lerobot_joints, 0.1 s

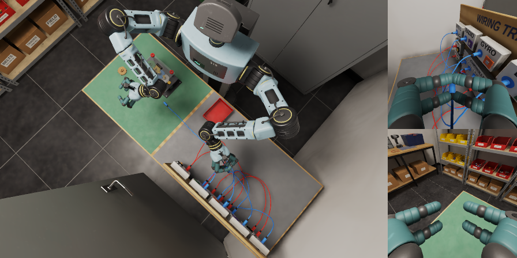R joints 137 29 -135 128 76 -103 -127, 451 -280 1146, 44 -77 -47, -87 -50 0, 32, tips 19 -24 109, 19 24 109, -19 24 109, -19 -24 109. L joints 139 39 -143 124 67 -100 -137, 479 348 1148, 41 79 -47, 89 -46 0, 0, tips 19 4 107, 19 -4 107, -19 -9 109, -19 9 109. Torso joints 756. Base. Camera 535 198 2213, -12 -8 -99, -54 84 0
{"right_j1.pos": 137.3, "right_j2.pos": 28.7, "right_j3.pos": -135.0, "right_j4.pos": 127.6, "right_j5.pos": 75.8, "right_j6.pos": -103.2, "right_j7.pos": -127.0, "right_grip.pos": 28, "right_thumb_x.pos": 18.6, "right_thumb_y.pos": -24.1, "right_thumb_z.pos": 109.0, "right_index_x.pos": 18.6, "right_index_y.pos": 24.0, "right_index_z.pos": 109.2, "right_middle_x.pos": -18.6, "right_middle_y.pos": 23.9, "right_middle_z.pos": 109.3, "right_ring_x.pos": -18.6, "right_ring_y.pos": -24.3, "right_ring_z.pos": 109.1, "left_j1.pos": 139.4, "left_j2.pos": 38.5, "left_j3.pos": -142.6, "left_j4.pos": 123.9, "left_j5.pos": 66.6, "left_j6.pos": -99.7, "left_j7.pos": -136.6, "left_grip.pos": 0, "left_thumb_x.pos": 18.6, "left_thumb_y.pos": 4.3, "left_thumb_z.pos": 106.5, "left_index_x.pos": 18.6, "left_index_y.pos": -4.4, "left_index_z.pos": 106.8, "left_middle_x.pos": -18.6, "left_middle_y.pos": -9.0, "left_middle_z.pos": 109.0, "left_ring_x.pos": -18.6, "left_ring_y.pos": 8.8, "left_ring_z.pos": 109.1, "t1.pos": 756.0, "forward.pos": 0.0, "left.pos": 0.0, "turn_left.pos": 0.0}

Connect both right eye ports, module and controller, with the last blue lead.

{"right_j1.pos": 136.4, "right_j2.pos": 27.8, "right_j3.pos": -134.7, "right_j4.pos": 127.2, "right_j5.pos": 76.6, "right_j6.pos": -103.7, "right_j7.pos": -125.8, "right_grip.pos": 29, "right_thumb_x.pos": 18.6, "right_thumb_y.pos": -24.1, "right_thumb_z.pos": 108.9, "right_index_x.pos": 18.6, "right_index_y.pos": 24.7, "right_index_z.pos": 109.0, "right_middle_x.pos": -18.6, "right_middle_y.pos": 24.0, "right_middle_z.pos": 109.2, "right_ring_x.pos": -18.6, "right_ring_y.pos": -24.3, "right_ring_z.pos": 109.0, "left_j1.pos": 139.4, "left_j2.pos": 38.5, "left_j3.pos": -142.6, "left_j4.pos": 123.9, "left_j5.pos": 66.6, "left_j6.pos": -99.7, "left_j7.pos": -136.6, "left_grip.pos": 0, "left_thumb_x.pos": 18.5, "left_thumb_y.pos": -10.7, "left_thumb_z.pos": 91.5, "left_index_x.pos": 18.6, "left_index_y.pos": 16.7, "left_index_z.pos": 80.4, "left_middle_x.pos": -18.6, "left_middle_y.pos": 15.9, "left_middle_z.pos": 78.9, "left_ring_x.pos": -18.6, "left_ring_y.pos": -16.1, "left_ring_z.pos": 79.0, "t1.pos": 756.0, "forward.pos": 0.0, "left.pos": 0.2, "turn_left.pos": 0.0}
